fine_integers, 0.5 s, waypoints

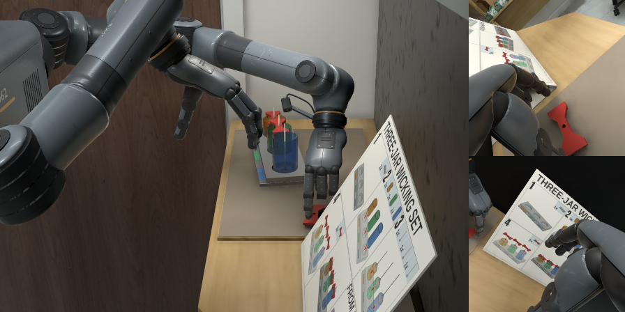R 479 -74 284, 0 0 -100, 100 0 0, 96, tips 17 -13 122, 29 106 123, 6 107 125, -18 107 121. L 631 128 56, 0 0 -100, 6 100 0, 58, tips 17 4 124, 28 -96 125, 6 -43 74, -13 -41 66. Base. Camera 664 -1103 753, -14 89 -44, 99 13 -4
47930,-7391,28410,22211,22216,-8,9600,1685,-1271,12193,2906,10597,12349,560,10700,12461,-1797,10680,12108,63119,12771,5618,917,31375,-33,5770,1660,424,12352,2810,-9642,12535,560,-4350,7437,-1314,-4060,6631,0,0,0

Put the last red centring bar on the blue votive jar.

47904,-7417,28396,22213,22214,-5,9600,1682,-1267,12195,2905,10593,12351,560,10697,12462,-1797,10676,12109,63119,12771,2818,913,31373,-36,4467,1676,-583,12361,2777,-9000,12541,560,-4379,7360,-1323,-4058,6641,20,6,7
